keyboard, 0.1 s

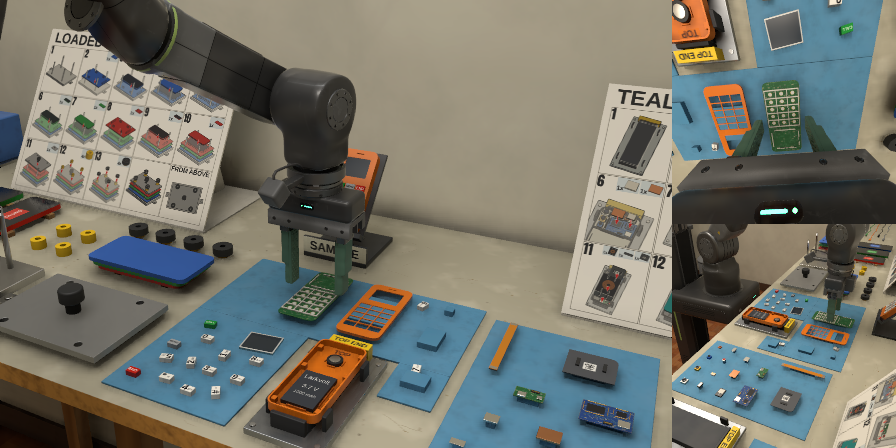R -21 419 791, 0 100 0, -90 0 44, 59. Camera 454, 0 40 92, 100 -1 0

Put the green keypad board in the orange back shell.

> f3
